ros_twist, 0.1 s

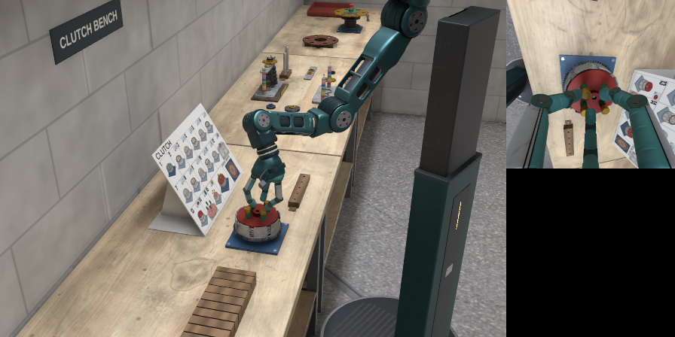R 223 472 997, 20 5 -98, 98 -1 19, 31, tips 0 -24 152, 21 12 153, -21 12 153. Base. Camera -763 1592 1905, 59 -65 -47, -75 -67 -2

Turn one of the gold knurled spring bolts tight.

twist: {linear: {x: 0.003, y: -0.019, z: -0.021}, angular: {x: -0.13, y: 0.48, z: -0.18}}
gripper: {position: 0.031}
thumb: {thumb_x: 0.000, thumb_y: 0.000, thumb_z: 0.000}
index: {index_x: 0.000, index_y: 0.000, index_z: 0.000}
middle: {middle_x: 0.000, middle_y: 0.000, middle_z: 0.000}
cmd_vel: {linear: {x: 0.000, y: 0.000}, angular: {z: 0.00}}
